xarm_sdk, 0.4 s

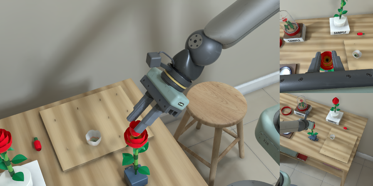R 529 -85 240, 71 3 -70, 4 -100 0, 27. Base. Camera 759 399 849, -32 -65 -69, -90 43 1
arm.set_servo_cartesian([529.5, -84.8, 239.6, -179.8, -45.2, 2.0])
arm.set_gripper_position(205)
base.move(0.0, 0.0, 0.0)

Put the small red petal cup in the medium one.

arm.set_servo_cartesian([529.5, -84.9, 228.9, -179.9, -45.2, 2.0])
arm.set_gripper_position(186)
base.move(0.0, -0.1, 0.0)
